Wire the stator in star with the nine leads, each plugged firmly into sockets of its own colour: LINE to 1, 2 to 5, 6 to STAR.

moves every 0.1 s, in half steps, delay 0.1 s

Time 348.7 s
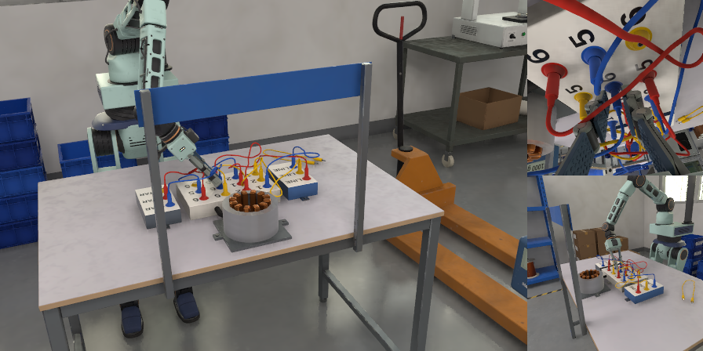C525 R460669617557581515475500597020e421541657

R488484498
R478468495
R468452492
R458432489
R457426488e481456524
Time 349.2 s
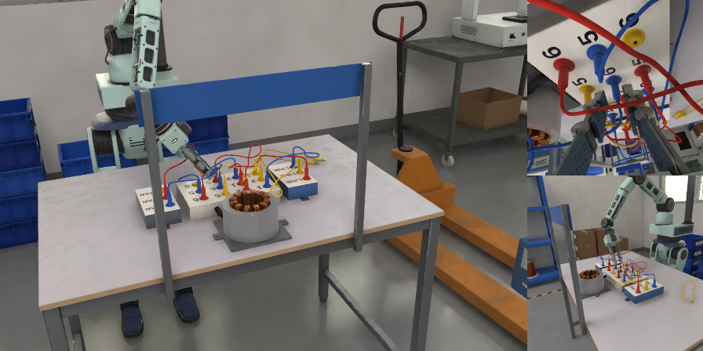C525 R453658615557581515475500597024e416533659

R472452494e501478519
Re521502511
R501500498500498500506e530512507
R497480501501494503500e513494514
R492448507498490508500
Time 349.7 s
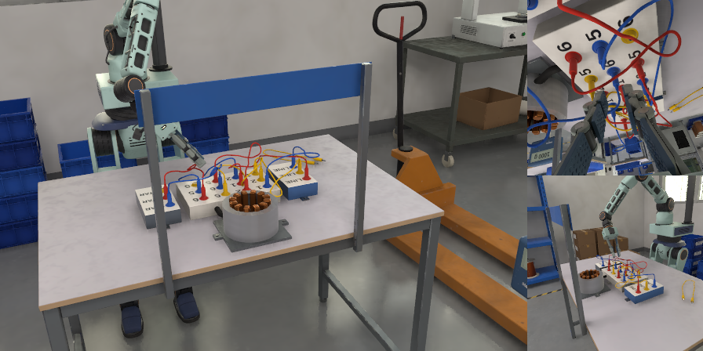C525 R449650614556581516473500596030e419530663

R507444517495478513500
R533462531493466521500
R552484542489460526500
R560492548486458526500
R562496549484456525500e557498563
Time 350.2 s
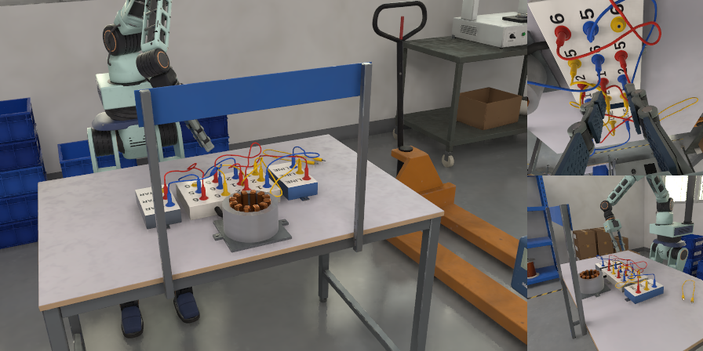C525 R458641623533592522445500584030e427523677

R560500548482456525500e557500567
R561502551479456523500e551500570
R561500551478456520500e543498573
R558500552477458517500e537498574
R558500552475456516500e534498580
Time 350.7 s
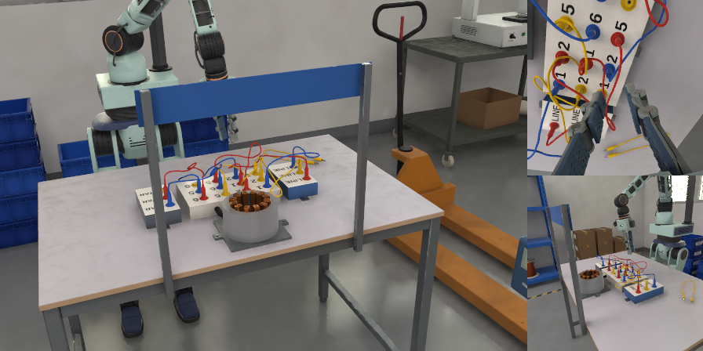C525 R475640637506599510416499554030e441523697

R557500554474456515500e529500581
R556500553473458513500e523500580
R554502552471458507500e516500584
R554502552470456504500
R554500552470456504500
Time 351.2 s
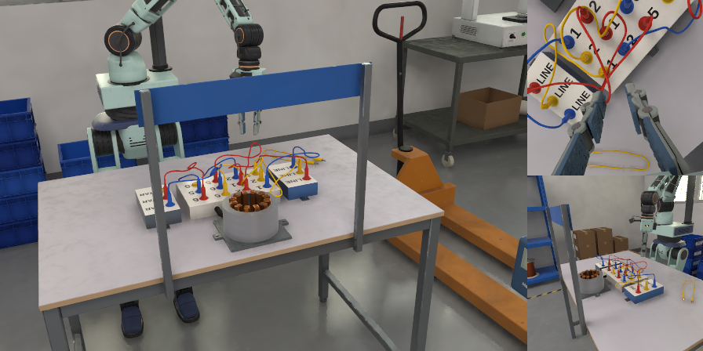C525 R491641651497599483401500515030e446523719

R554500552471458503500
R553502553470456500500
R552504551470456497500
R550502550469458495500e495512586
R550502550471458491500e492516587
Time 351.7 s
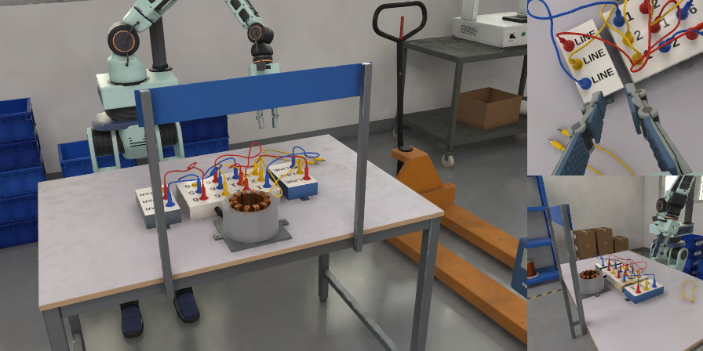C525 R505641665510590457403499474030e446525741

R550502550472456489500
R550502547471456487500
R550504547473456483500
R550504547475458482500
R550506547478458481500
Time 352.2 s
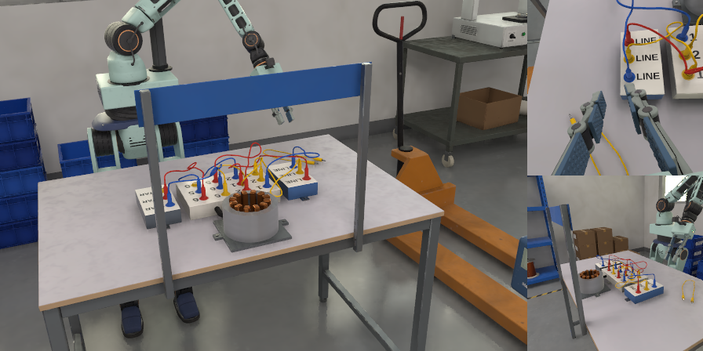C525 R519642679542573446422499437030e443531761

R548510542479460480500
R538530532484466483500e518552530
R527558526489476487500e531566519
R517582514493484492500e539584516
R510596507497490494500e539596512
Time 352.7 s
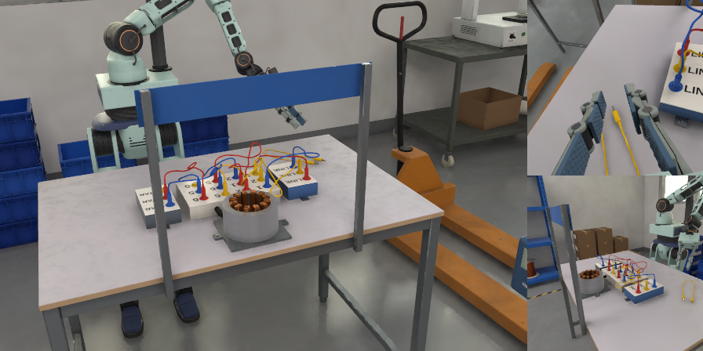C525 R529654688565559452442498419030e449548770

R504598505
R504586502499498497500
R501562503
R499538502500498500500
R500516500
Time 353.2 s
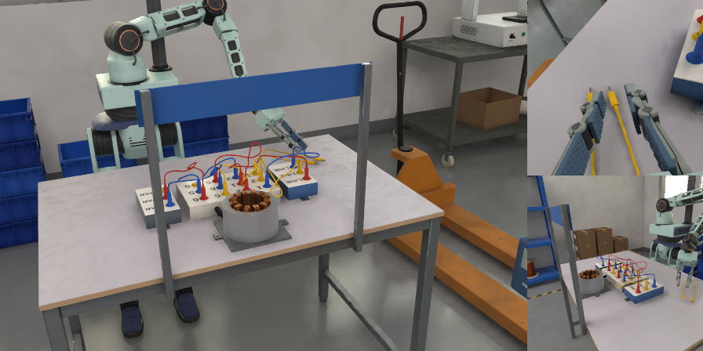C525 R530674688568557454444499417030e454568772

hold
R500500500
hold
R500500500500500500494
R503504499500498500500
R508508498503494499500
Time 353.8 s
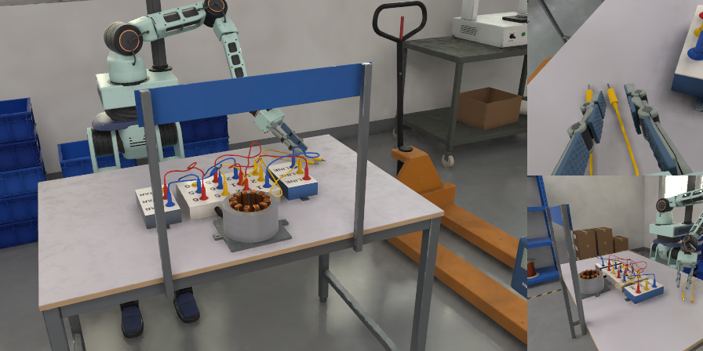C525 R530675688568557454445499417030e455569771

R517516493503490499500
R526522489501484498500
R526526489500484500500
R520524493500488500500
R511520497500492500500
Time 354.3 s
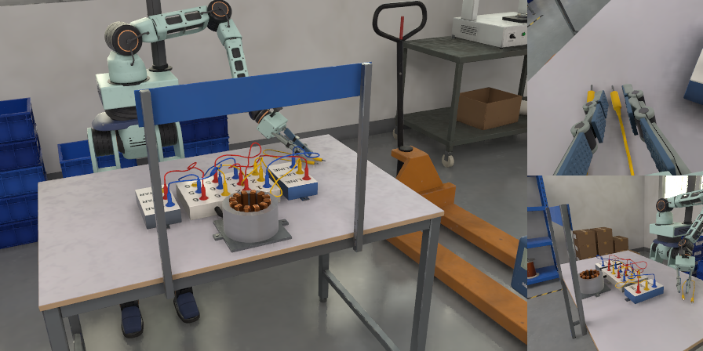C525 R535680686573557462454500411024e460573763

R503518499
R500514500
R500508500
R500504500
hold
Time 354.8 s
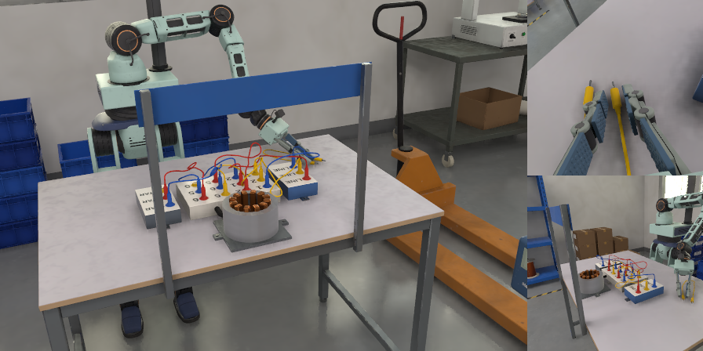C525 R536683686574557464457500410024e461576762

hold
R500504500500500500476
hold
hold
R499502497
hold
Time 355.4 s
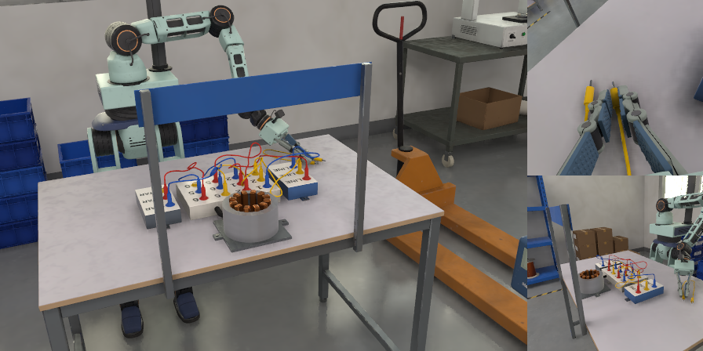C525 R536684686574557464457500410011e461576762

hold
hold
hold
R498494499
R496482500
R487460502501502503500e496450495
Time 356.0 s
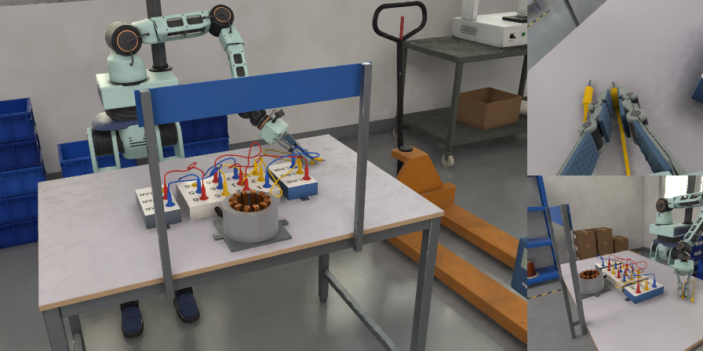C525 R536683686574557464457500410011e461576762

R475446505504508505500e487426502
R452438504506516510500e475410512
R432438504507522513500e465404515
R411450505511528517500
R397466501515534519500
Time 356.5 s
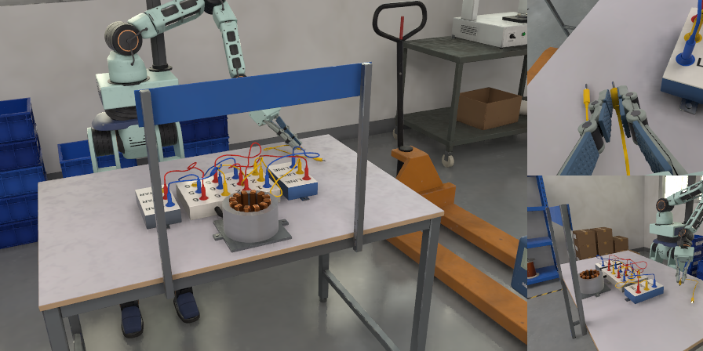C525 R520667687561566457443500418011e453550764

R387478498516540520500
R386488496518542521500
R386492493522542519500
R386494489525544518500
R389494483525544516500
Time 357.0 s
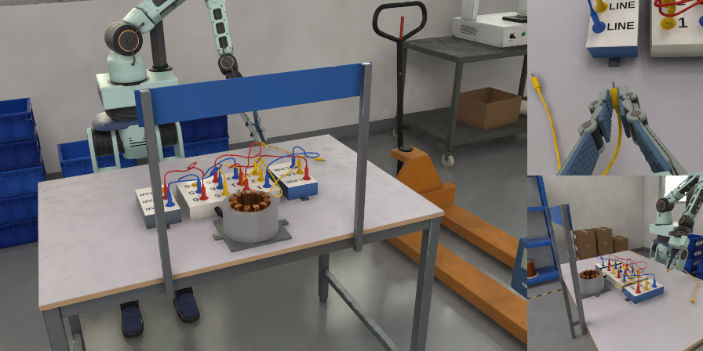C525 R489663685531583453416501446011e444530758

R392496481526546514500
R398498479526546512500
R401498476527546510500
R401498474528546508500
R399498473528548504500
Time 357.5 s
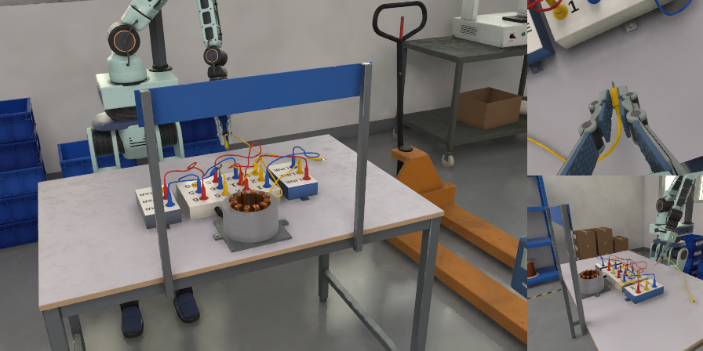C525 R464662680507594466402501482011e440518739

R399500473529548502500
R401500474528546499500e447470374
R410498472524542497500e438476387
R417496473522540496500e431482397
R420496471522538493500e424486405
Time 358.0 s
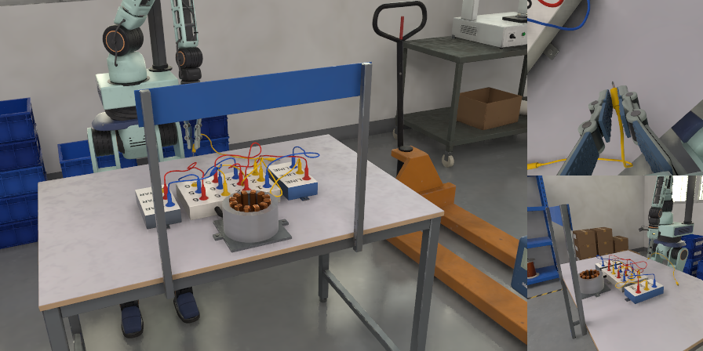C525 R435661672498600491404501528011e423508701

R425494466520538493500e418490413
R426494465518540492500e412494423
R425494462517540489500e408498435
R425494462517540489500
R422492460518544487500
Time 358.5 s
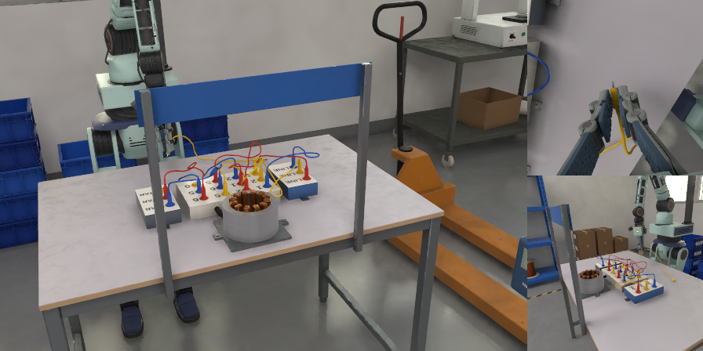C525 R414660662508599508421501562011e399506681

R419492456517546484500
R429486450515548481500
R449478443513546480500
R475468432514544478500
R500458420512544477500e468510487
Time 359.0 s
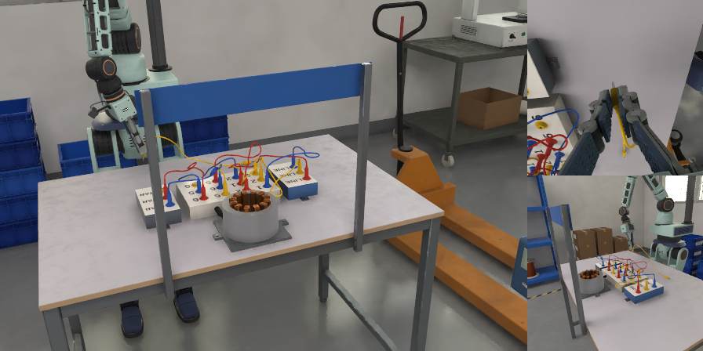C525 R398654647532594515455501589011e377509673

R521454414509542475500e481508490
R536456412506538476500
R539468414504532480500
R535484421502526483500
R533500434499518488500
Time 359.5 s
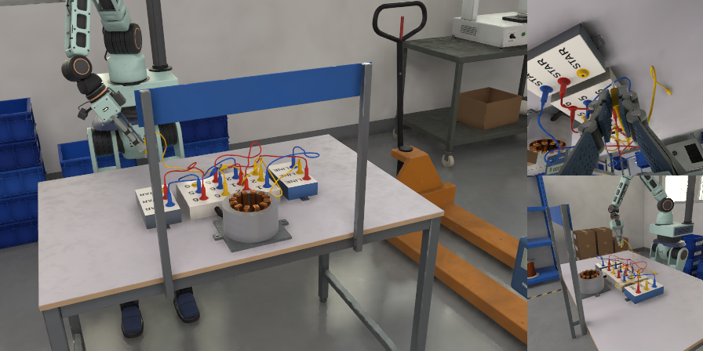C525 R407645624553584507487500599011e373512668

R526510448499512493500
R519510465499508497500
R511506479499504497500
R506504489498502499500
hold
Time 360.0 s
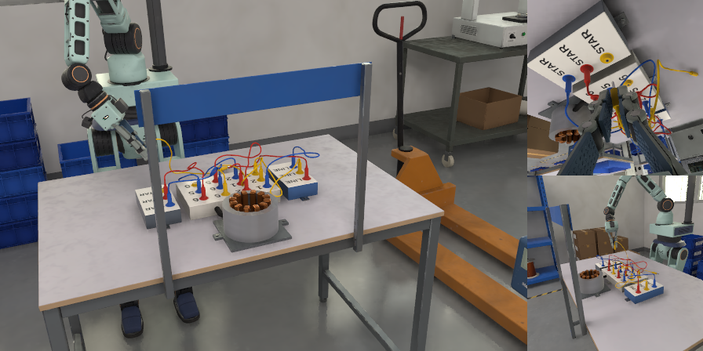C525 R411647615557582503493501600011e373517663

hold
hold
R504514500503500499500
R512528499
R517542498
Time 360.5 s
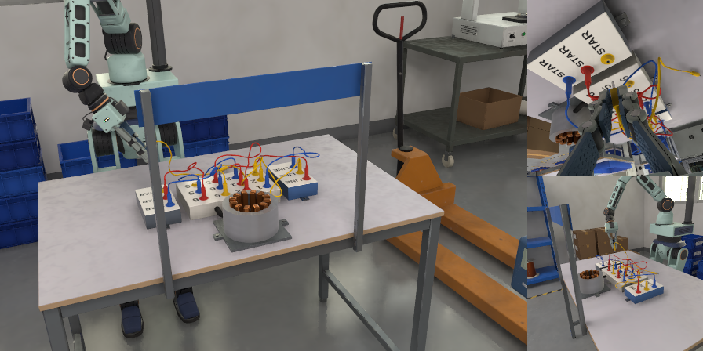C525 R412650615557582504493500600011e373519661

R520548497
R520552497
R517548498
R510536499e509524480
R503524499e509516487
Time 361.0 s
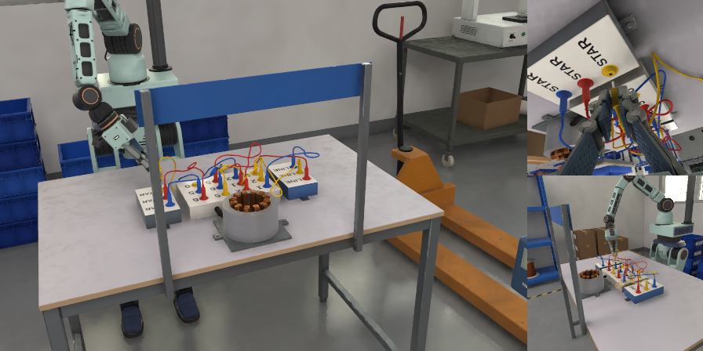C525 R417662615557582504493500600011e374528653

R502516501e502510492
R500512500e497508494
R500510500e497506496
R500508500e497506496
R500504500e499504497
